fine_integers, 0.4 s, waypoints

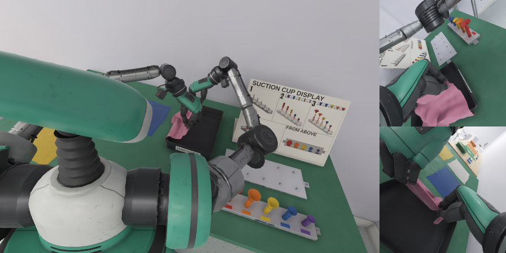R 566 -269 137, 0 0 -100, 7 100 0, 0, tips 16 36 125, 22 50 125, 4 50 127, -13 47 122, -28 49 109. L 421 -234 140, 1 0 -100, 31 95 0, 0, tips 14 -36 125, 20 -50 126, 4 -49 127, -12 -47 122, -28 -49 109. Base. Camera -119 -159 619, 74 -11 -67, -4 -99 11
56561,-26929,13680,1138,31359,41,0,1609,3596,12542,2167,4974,12549,397,5021,12683,-1282,4699,12177,-2792,4935,10939,42134,-23389,14039,4990,30911,-26,0,1363,-3649,12542,2017,-5031,12552,373,-4901,12667,-1224,-4702,12154,-2777,-4896,10871,0,0,0

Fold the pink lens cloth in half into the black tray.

55566,-30072,11925,1139,31387,39,40,1666,5769,11759,1956,3958,12154,407,4234,12295,-1282,4693,12177,-2755,4990,10935,41140,-26672,12290,4989,30891,-48,0,1689,-5880,11755,1957,-3915,12122,456,-4174,12291,-1221,-4750,12139,-2776,-4900,10870,8,-7,0
